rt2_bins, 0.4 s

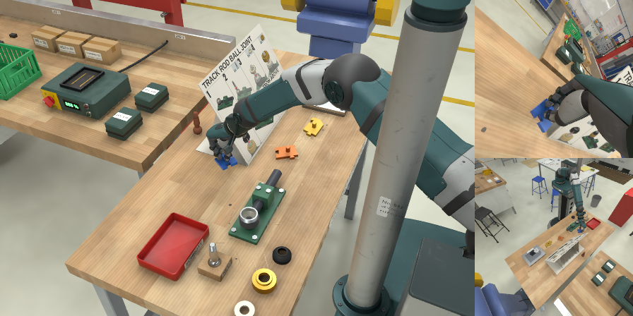R 339 655 111, 12 -4 -99, 24 97 -1, 6, tips 16 35 124, 24 55 126, 7 57 126. Base. Camera -478 149 961, 65 37 -67, 46 -89 -4

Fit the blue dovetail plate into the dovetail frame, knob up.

0 122 124 157 126 134 122 255 128 128 128 128 128 128 128 128 128 128 128 128
